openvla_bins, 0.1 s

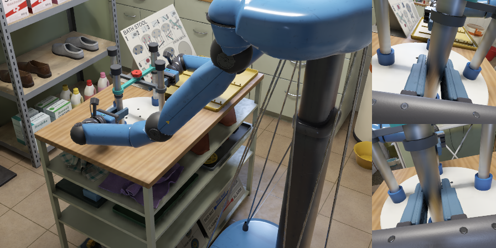R -133 -153 1897, -53 56 -64, -85 -29 45, 25. L -248 -52 1751, 53 -39 76, 85 29 -45, 26. Base. Camera 1047, -1 -83 -56

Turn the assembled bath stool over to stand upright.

128 122 124 131 127 131 0 128 122 124 130 125 130 0 128 128 128
